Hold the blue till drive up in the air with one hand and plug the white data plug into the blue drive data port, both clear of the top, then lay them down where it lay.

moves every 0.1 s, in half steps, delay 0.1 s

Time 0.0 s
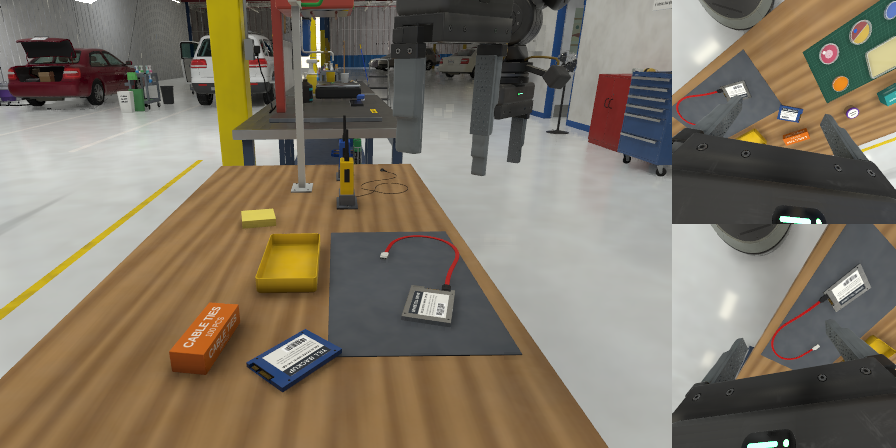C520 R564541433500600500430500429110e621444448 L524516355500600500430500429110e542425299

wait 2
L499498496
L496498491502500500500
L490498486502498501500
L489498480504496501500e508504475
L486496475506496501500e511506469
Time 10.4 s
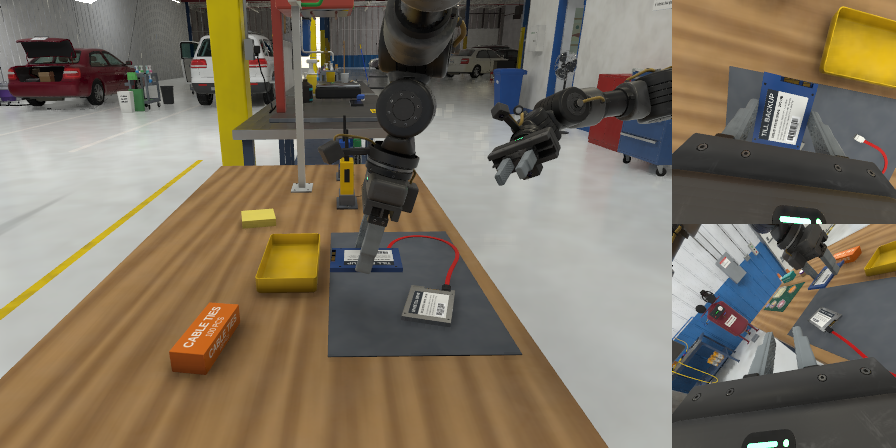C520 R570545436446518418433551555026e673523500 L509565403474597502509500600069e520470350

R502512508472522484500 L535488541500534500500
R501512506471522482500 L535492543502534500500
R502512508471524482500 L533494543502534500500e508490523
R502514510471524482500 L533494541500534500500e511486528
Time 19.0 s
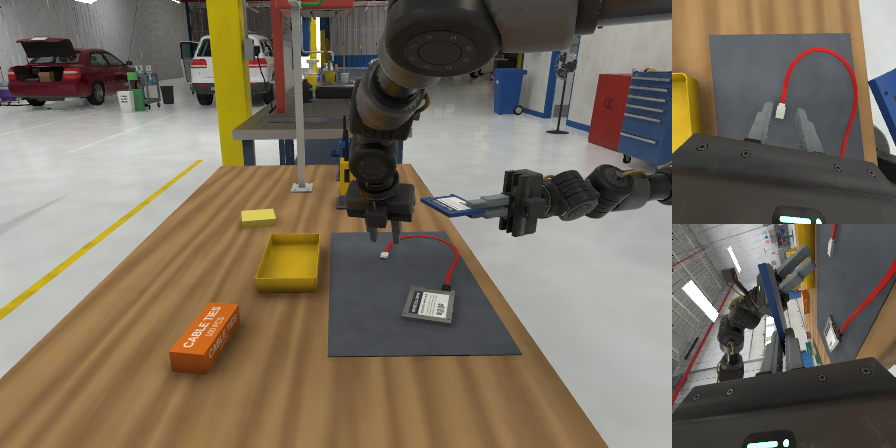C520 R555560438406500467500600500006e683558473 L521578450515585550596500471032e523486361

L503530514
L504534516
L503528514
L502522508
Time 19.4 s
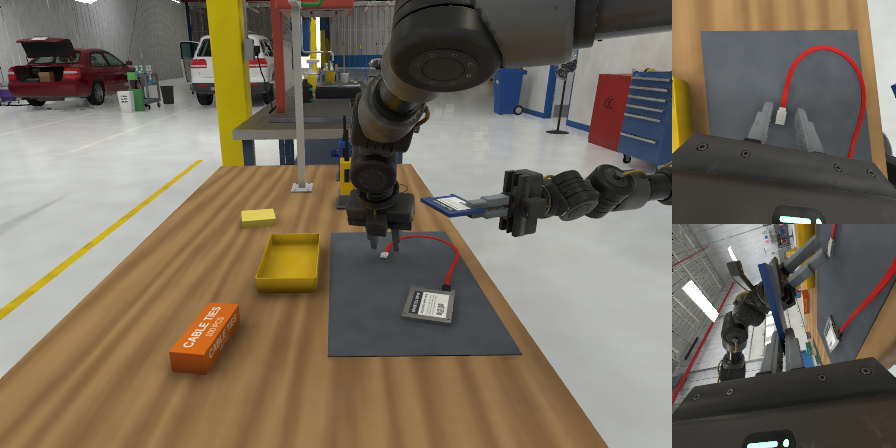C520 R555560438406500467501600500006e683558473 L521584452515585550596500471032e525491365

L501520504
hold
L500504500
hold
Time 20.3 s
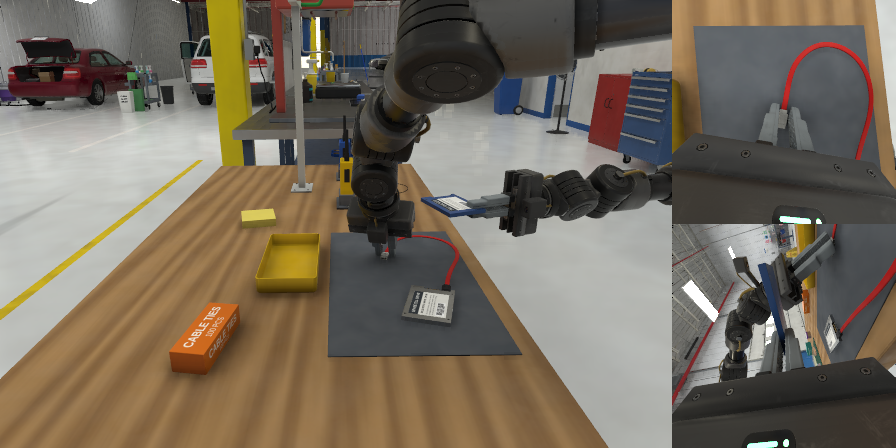C520 R555560438406500467500600500006e683558473 L522586453515585550596500471013e525493366

hold
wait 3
L500470498e494474493
L502436500500496500500e489450488
L513414520500486500500e493440498
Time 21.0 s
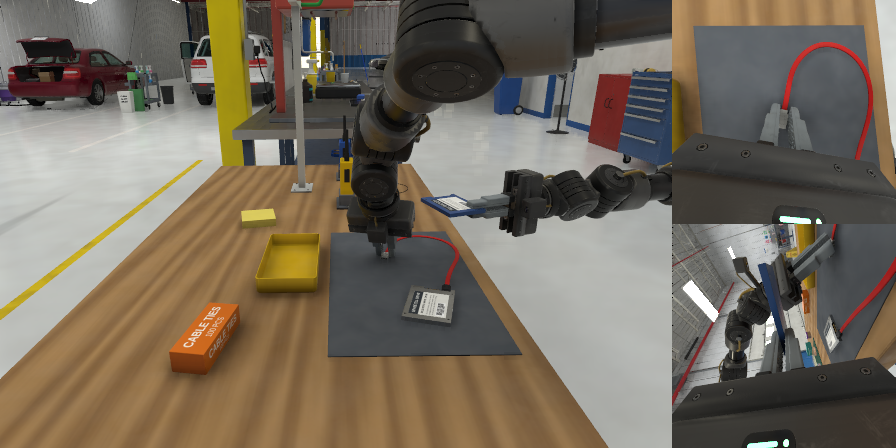C520 R555560438406500467501600500006e683558473 L521582453515585551596500471013e524488364

L528416540500476500500e504446516
L537416559500470500500
L538420563500468500500
L545432557500466500500
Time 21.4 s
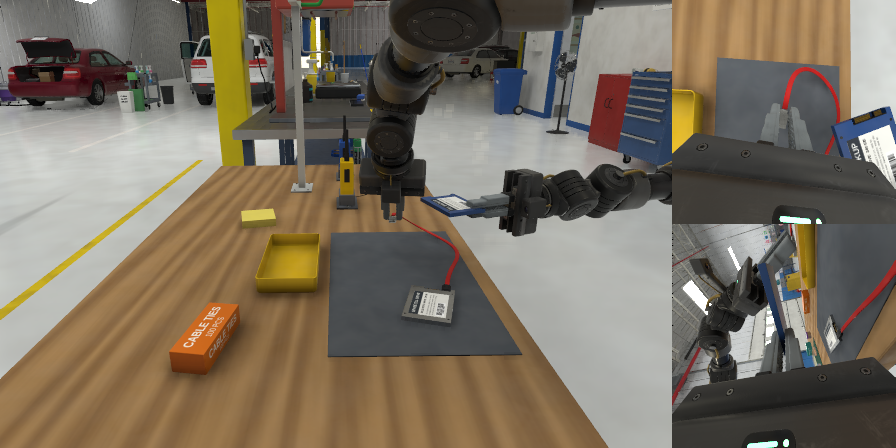C520 R555560438406500467500600500006e683558473 L527565461506585553599500488013e526478369

L548446544500464500500
L556470528500462500500
L559490515500462500500
L559502506500464502500
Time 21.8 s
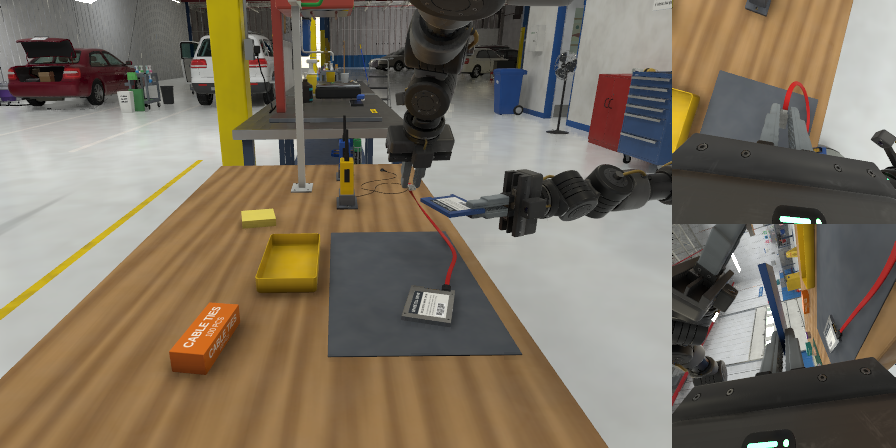C520 R555560438406500467500600500006e683558473 L537556469493585552599500514013e531474377

L556506501500468500500
L540510488500478500500
L523514478
L510510481
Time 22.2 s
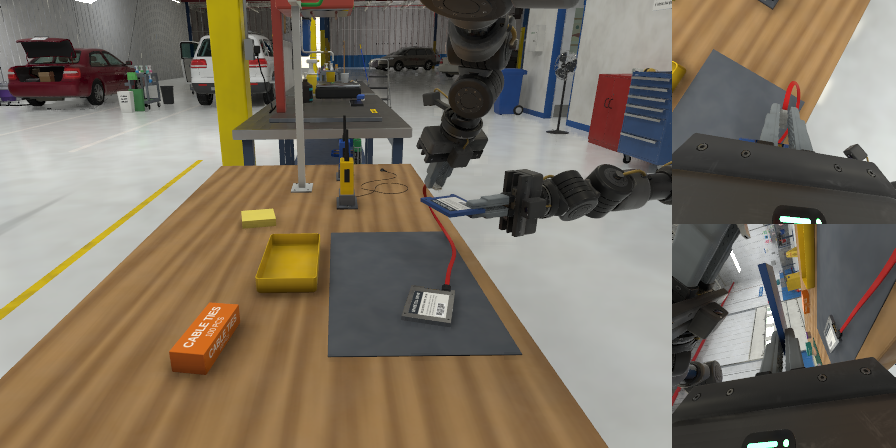C520 R555560438406500467500600500006e683558473 L547558468482585550594500533013e534474382

hold
hold
L500500500
hold
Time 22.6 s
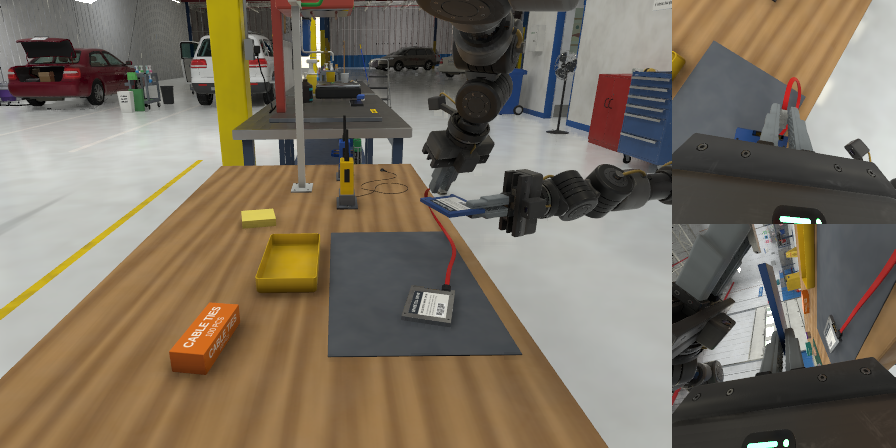C520 R555560438406500467500600500006e683558473 L548559466483585550594500533013e533475381

L499500496502500500500
L500502492506498501500
L500504490506498501500
L502502489
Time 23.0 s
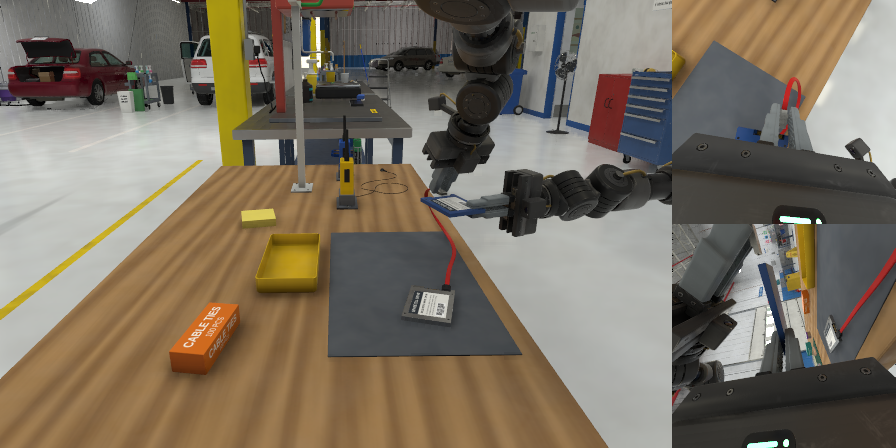C520 R555560438406500467500600500006e683558473 L548559465482583552594499534013e532476379

L502500493e499492496
L504500493
L504500491
L505498486
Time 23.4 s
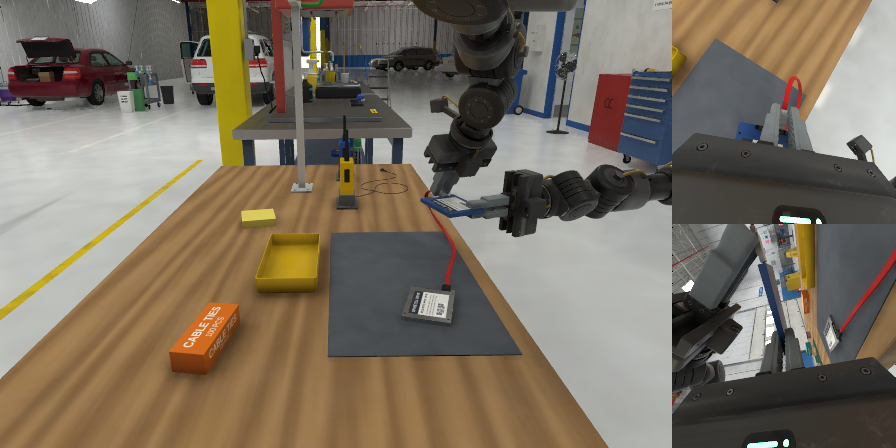C520 R555560438406500467501600500006e683558473 L548559464482583553594499534013e532475378

L504500485500500500500
L508500482
L509500479
L511502477
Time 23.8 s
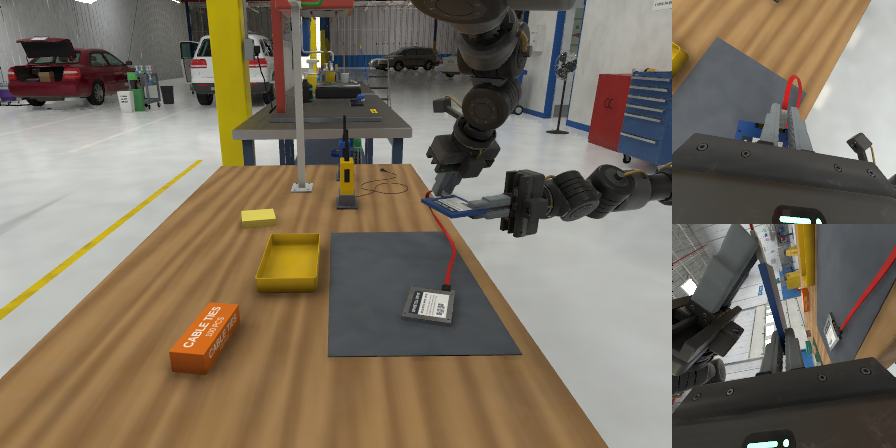C520 R556560437406500466500600500006e683558473 L548559462481582554594499534013e531475377

L511502477
hold
L506502490
L502502501
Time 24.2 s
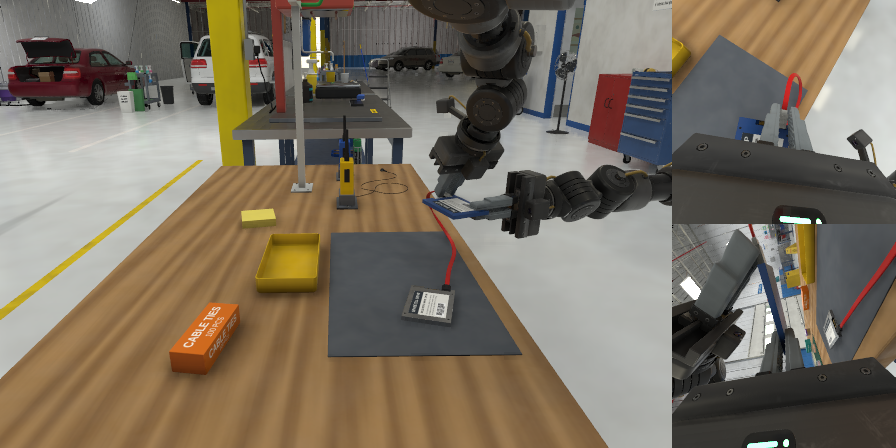C520 R556560436406500465500600500006e683558473 L549559460481582555594500534013e530475376

L500502510
L498502517
L496500515
hold
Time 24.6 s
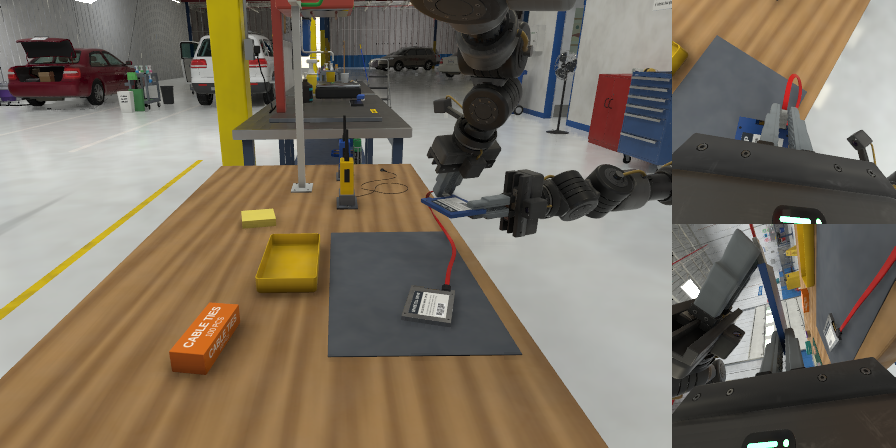C520 R555560438406501467501600500006e683558473 L549559463482583553594499533013e532475378

L498498500
L501500496
L501500494
hold
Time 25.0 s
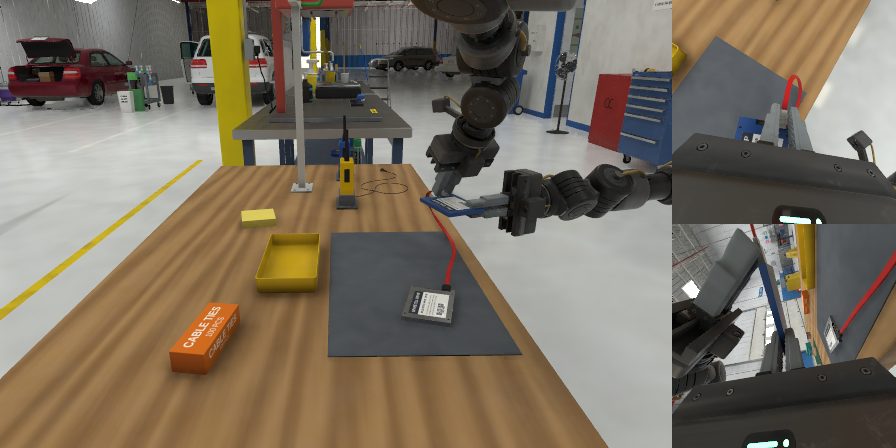C520 R555560438406500467501600500006e683558473 L548559463482583553594499534013e531475378

hold
L500500500
hold
L500500500500500500513
hold
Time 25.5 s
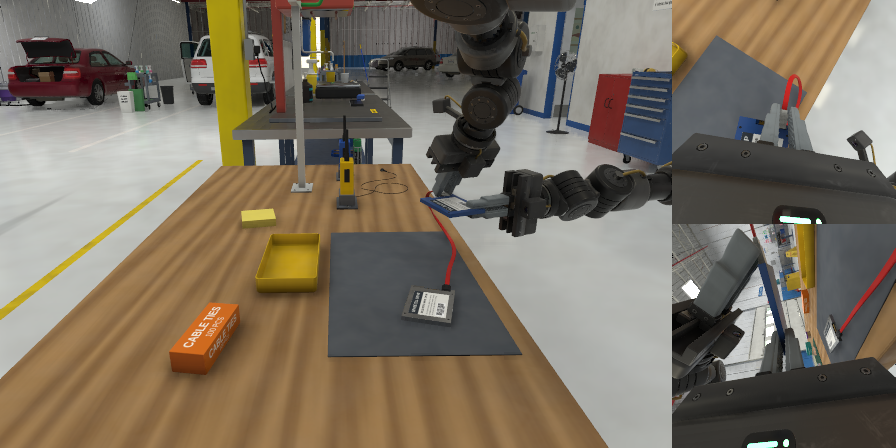C520 R555560438406500467501600500006e683558473 L548559462482583553594499534013e531475378

hold
hold
L502496500
L501480498
L501464496498500500540
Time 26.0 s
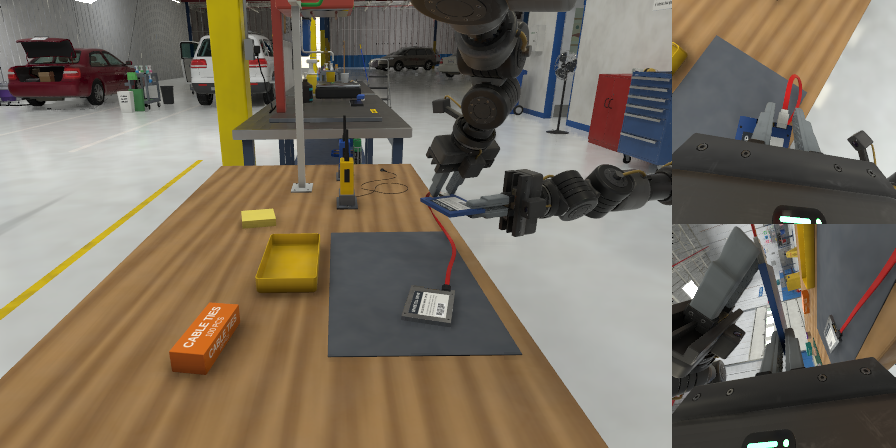C520 R555560438406500467500600500006e683558473 L548559462482583553594499534026e531475378

L500464484491500498540
L503478468482500494540
L500490459477500491532
L500496457475500490500
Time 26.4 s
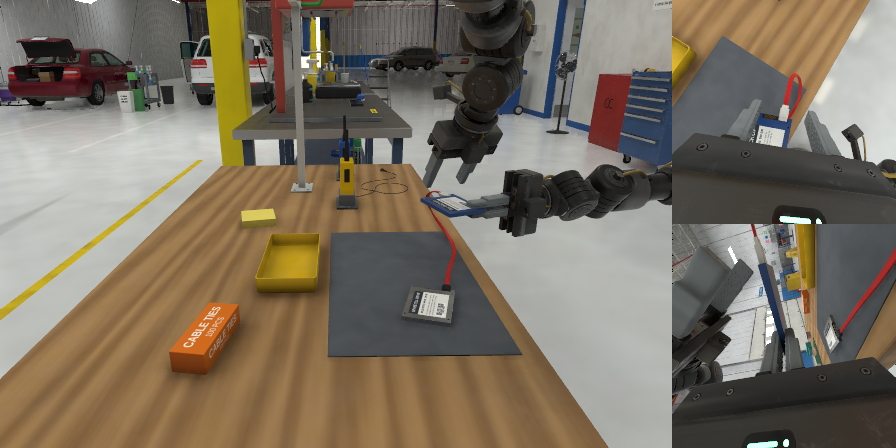C520 R555560438406500467500600500006e683558473 L549553459483586548594500534069e531469377

L500498457475500492500
L502500456475500492500
L503508460478500493500
L503516468480500495500
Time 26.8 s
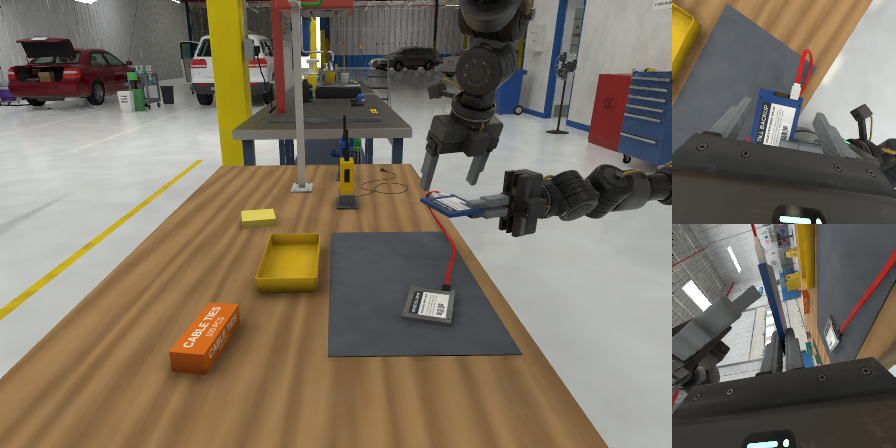C520 R555560438406500467500600500006e683558473 L549553449490595531594499534086e532465376

L502524481
L500526492495500497500
L500526498
L500522500
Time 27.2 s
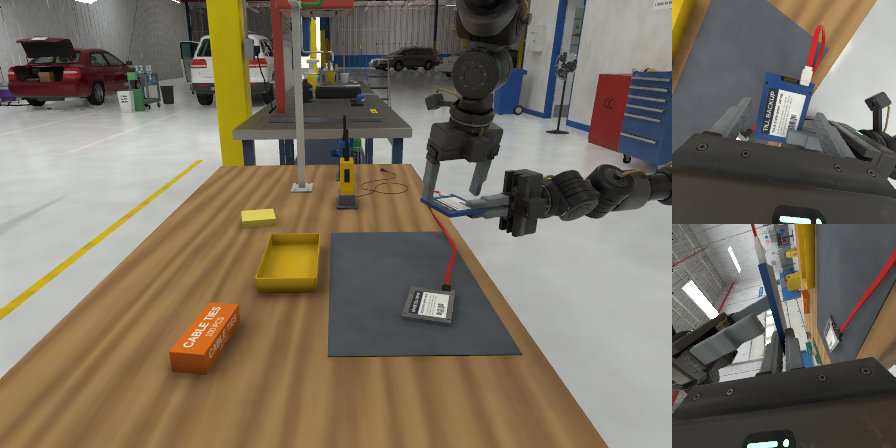C520 R555560438406500467500600500006e683558473 L549557446492597524594500534086e532467377

L500514500e503502505
hold
hold
hold
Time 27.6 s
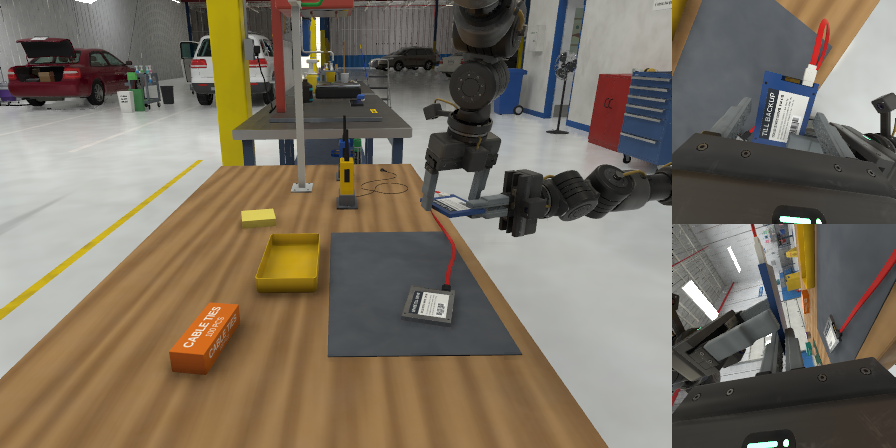C520 R555560438406500467500600500006e683558473 L549560446492597524594499534086e532468378

R500500500 L500500500500500500460
L500500500500500500460
L500500500500500500460
L500498500500500500460
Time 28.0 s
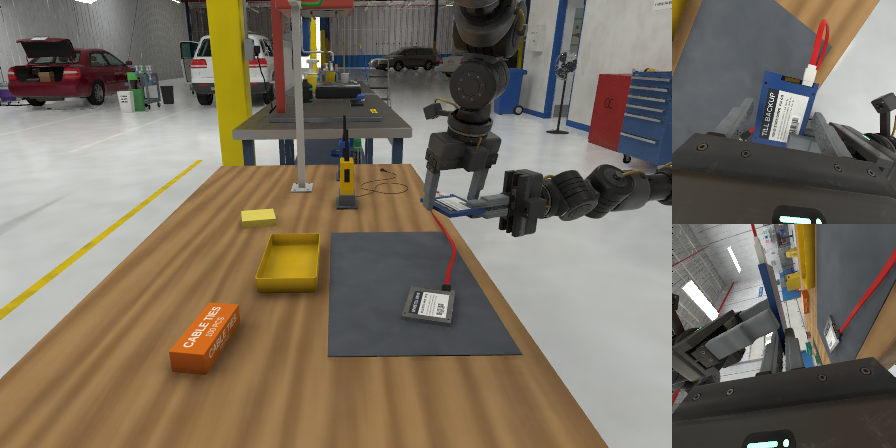C520 R555560438406500467500600500006e683558473 L549560446492597524594499534070e532468378

L500498498500500500460
L500500498500500500490
L500500500500500500490
L500500500500500500490
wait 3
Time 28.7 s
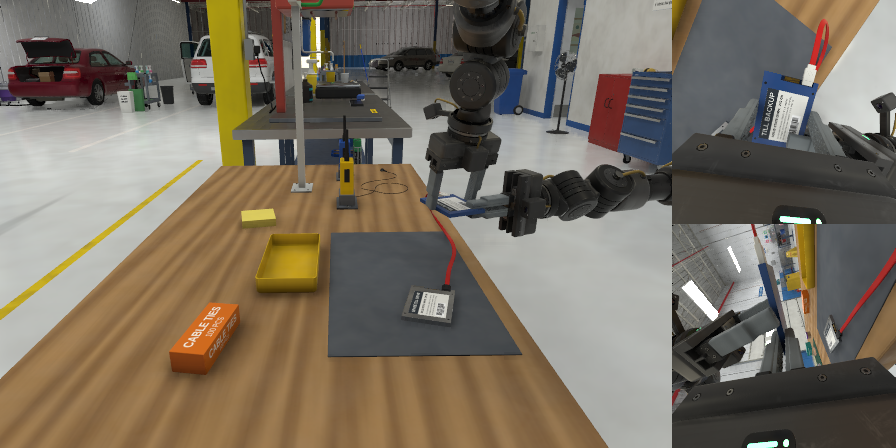C520 R555560438406500467500600500006e683558473 L549560446492597524594499534069e532468378

hold
R500500500500500500524
hold
hold
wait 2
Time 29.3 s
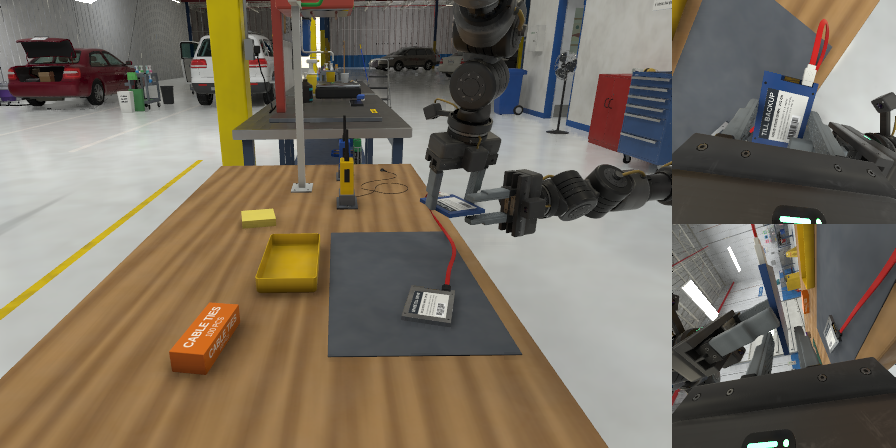C520 R555560438406500467501600500030e683558473 L549560446492597524594499534069e532468378

hold
R514498505
R536498512
R559498521 L486498491500502500500
R574494525 L458498479
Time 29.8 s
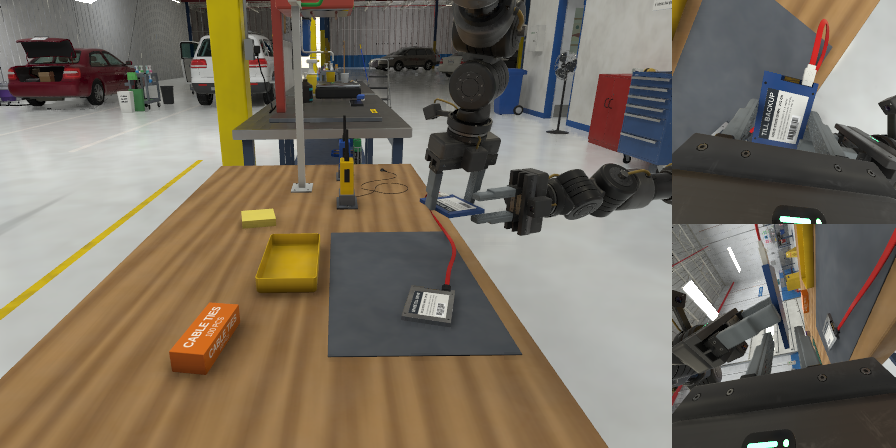C520 R561560440406501467501600500030e689558475 L548560445492597524594499533069e532468377

R578490526 L434502458500508500500
R572486524 L427506435500518500500
R551488516 L429508420500524502500
R527494510500500502500 L430508414500526502500
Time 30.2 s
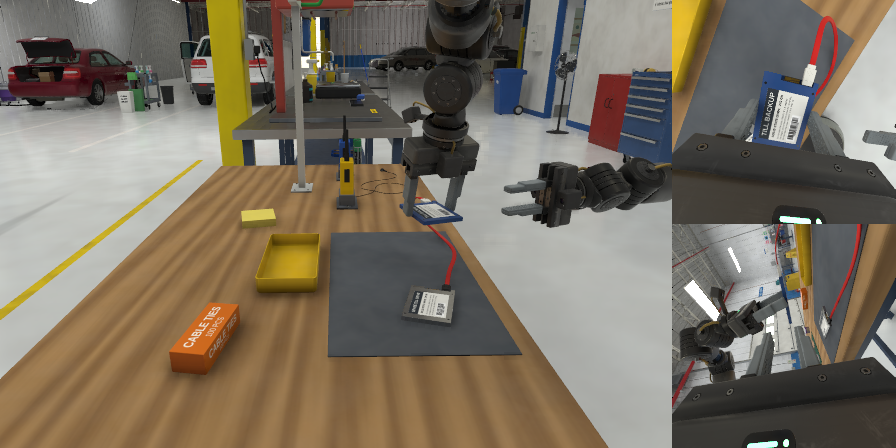C520 R575558445406501467501600500030e701557479 L536561436494597524597500525069e527469368

L434508415500526500500
L435508417500526498500e476502407
L433510417500526500500e483496412
L432512416500526500500
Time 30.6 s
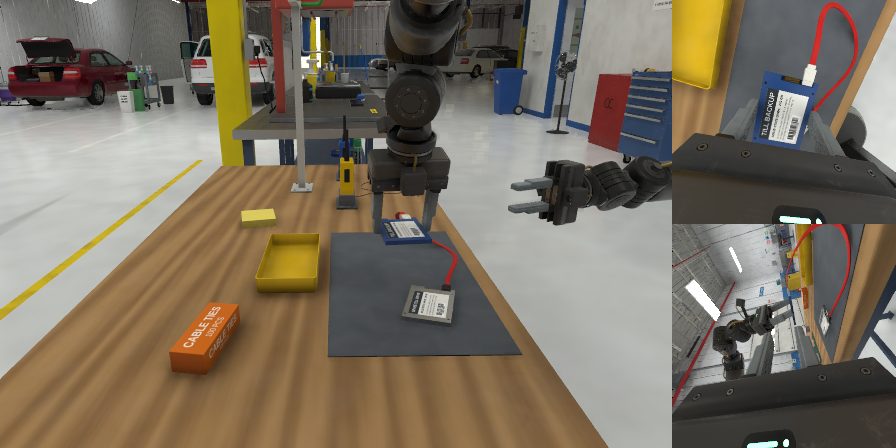C520 R576557446406500467500600500030e704556480 L520563417499597526600500505069e519469343

L434514415500526500500
L435518417500526500500
L435526417500526500500
L435530419500526498500
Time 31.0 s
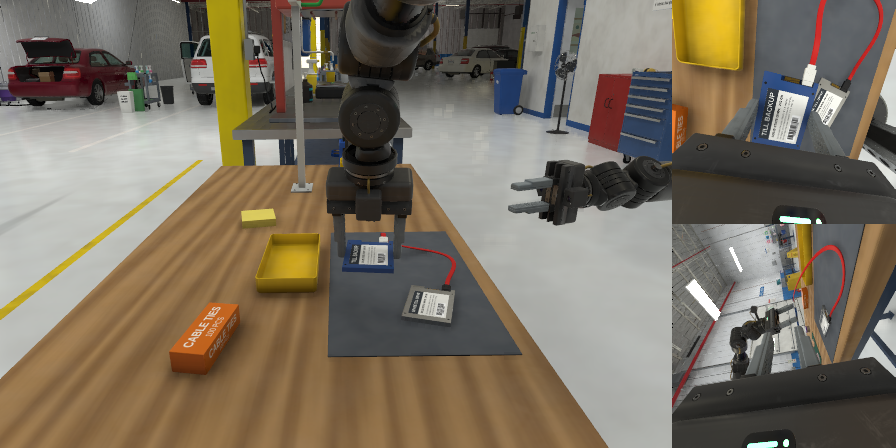C520 R576557446406500467500600500030e704556480 L507567400504597525599500486069e517471328

L435530419500524498500e498526451
L435528419500524500500e499532455
L435530417500526500500e499534463
L435530417500526500500
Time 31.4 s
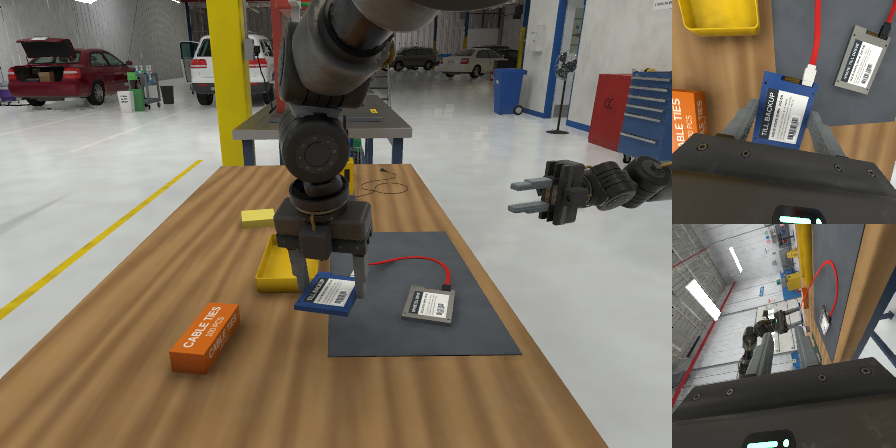C520 R576557446406500467500600500030e704556480 L495572386509597525596499471069e517476321

L445538433500522500500
L465554459500514500500
L485552479500508500500
L494530491
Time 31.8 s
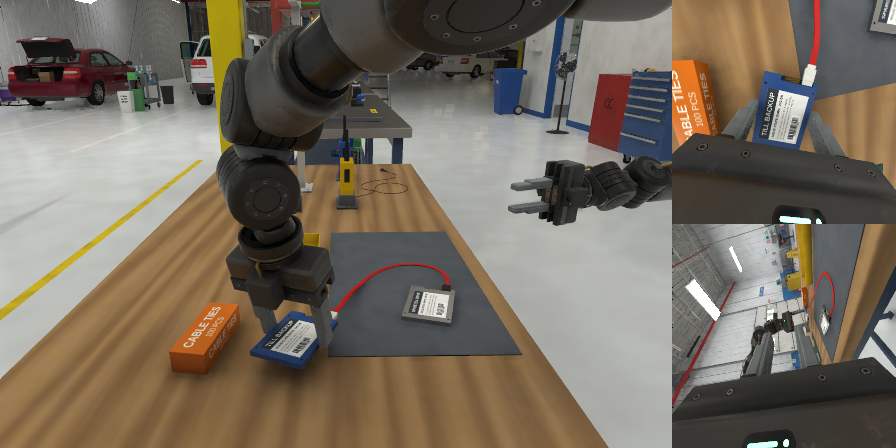C520 R576557446406500467500600500030e704556480 L485583373513596523591498458069e517483320

hold
L502498500
hold
hold
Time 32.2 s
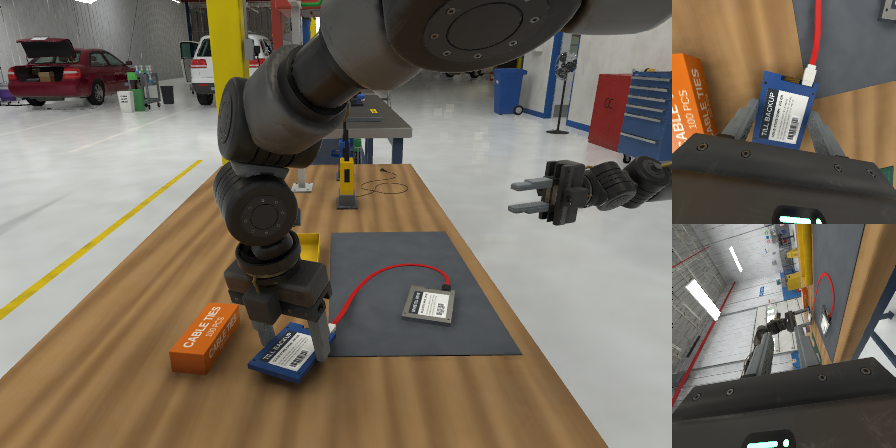C520 R576557446406500467500600500030e704556480 L485584373513596523591498458069e517484320

hold
L500504500
L500510500500498500500
L502516501
L502514501500498498500
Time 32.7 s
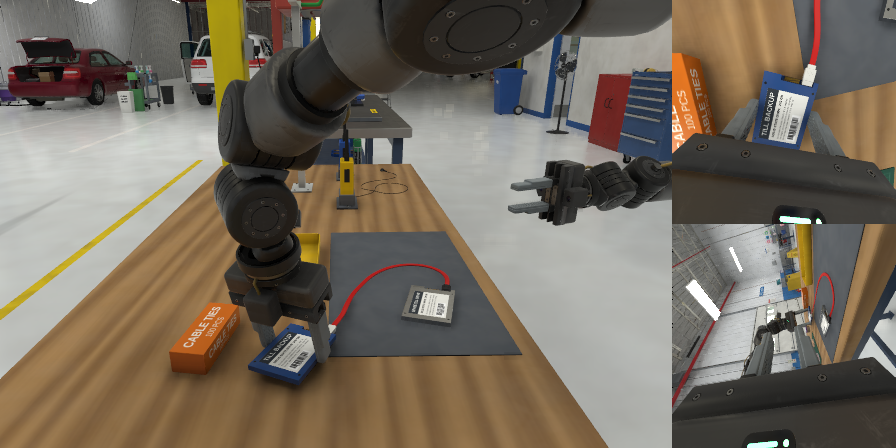C520 R576557446406500467500600500030e704556480 L485585373513596523591498459069e517485321

L502508501
L500502500500500500513
hold
hold
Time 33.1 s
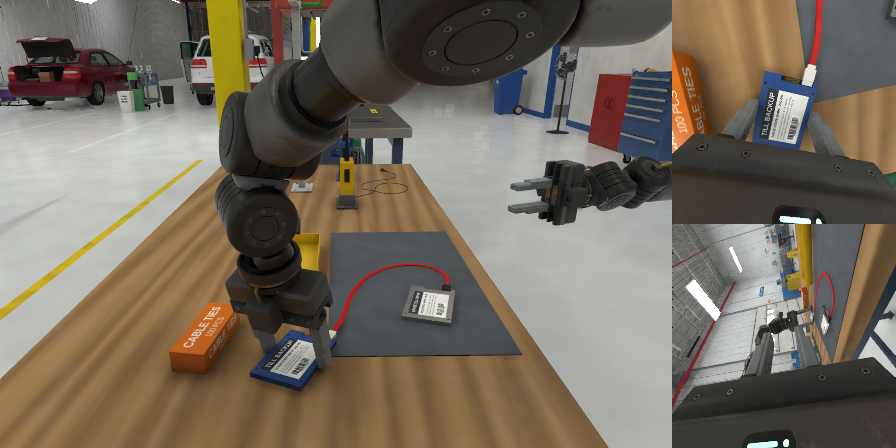C520 R576557446406500467500600500030e704556480 L485587373513596523591498459076e517486321

hold
hold
hold
L502474500
L506446499500500500528
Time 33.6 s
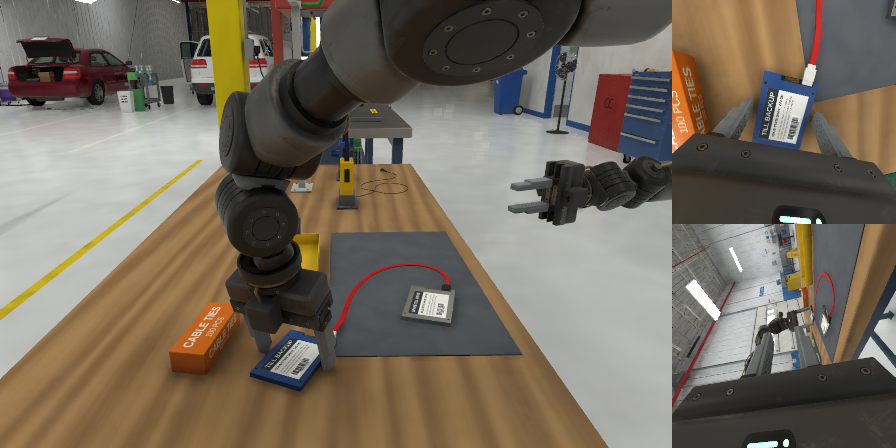C520 R576557446406500467500600500030e704556480 L485585373513596523591497459082e517485321

L519426495
L534424488
L544422485e510466440
L547424482e514472439
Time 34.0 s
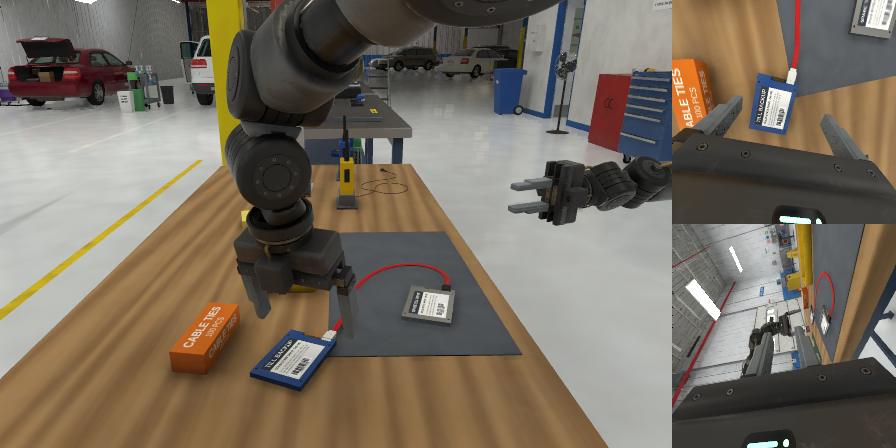C520 R576557446406500467500600500030e704556480 L491570371513596524591498459110e519476311

L547426482
L544432485
L529452493
hold
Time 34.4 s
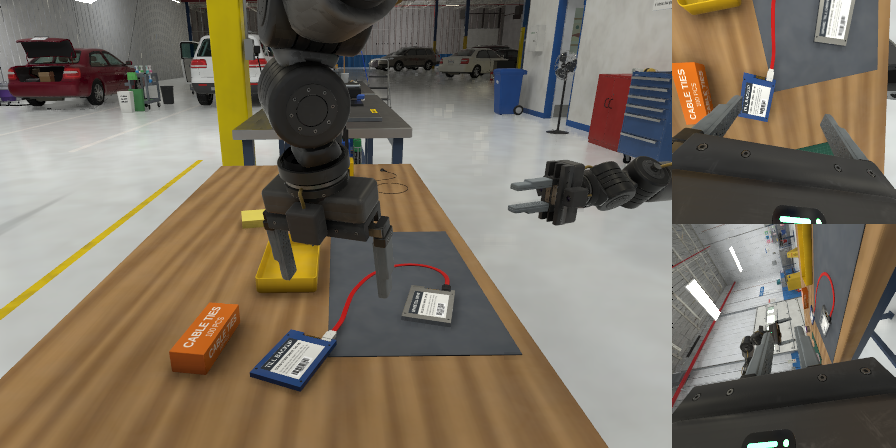C520 R576557446406500467500600500030e704557480 L499557369512596524591498459110e521472302

hold
hold
hold
hold
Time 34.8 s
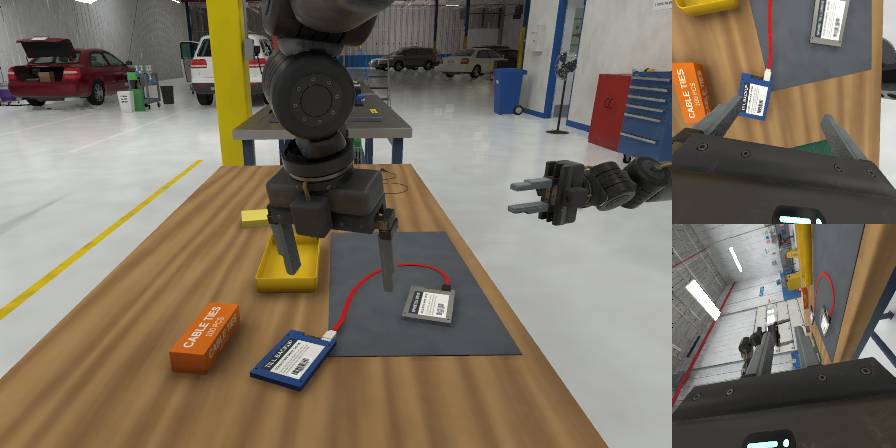C520 R576557446406500467500600500030e704557480 L499557368513596523591498459110e521472302

hold
hold
hold
hold
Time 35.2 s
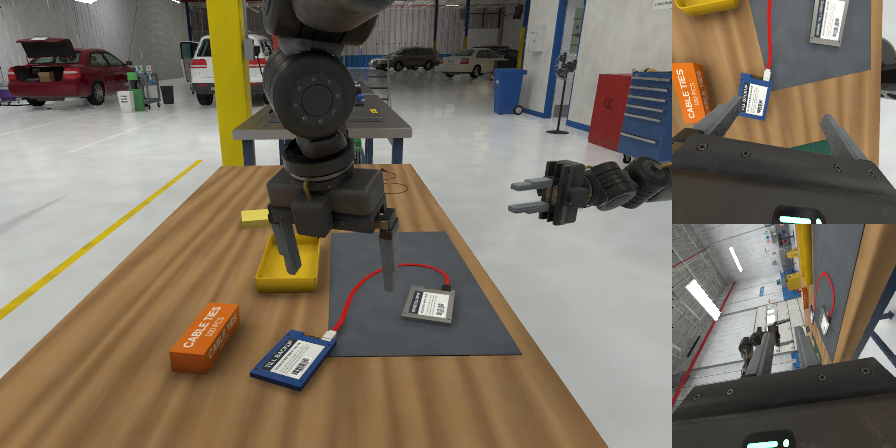C520 R576557446406500467500600500030e704557480 L500557368513596523591498459110e521472302

hold
hold
hold
hold
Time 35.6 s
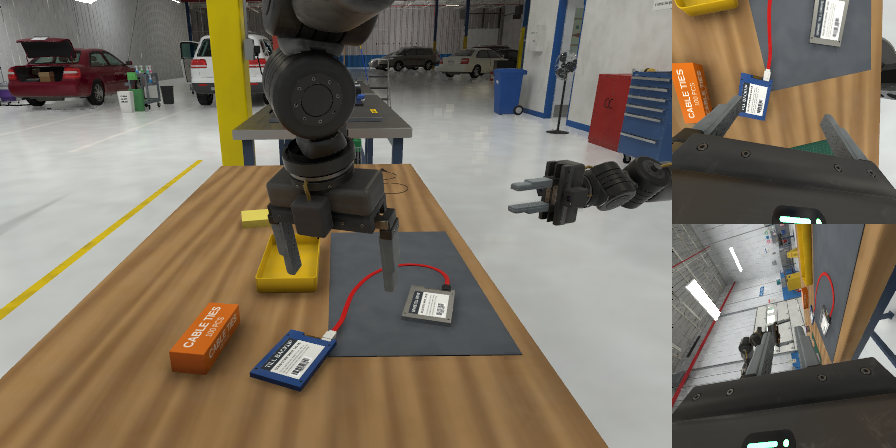C520 R576557446406500467500600500030e704557480 L500557368513596523591498459110e521472302

hold
hold
hold
hold
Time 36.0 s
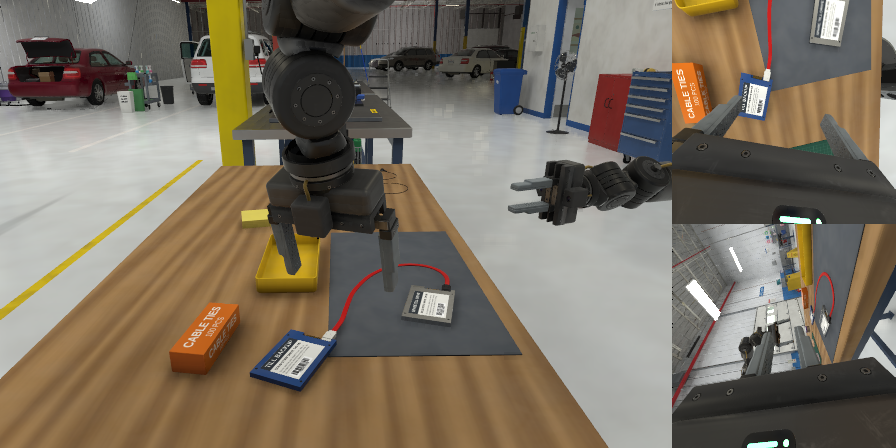C520 R576557446406500467500600500030e704557480 L500557368513596523591498459110e521472302

done
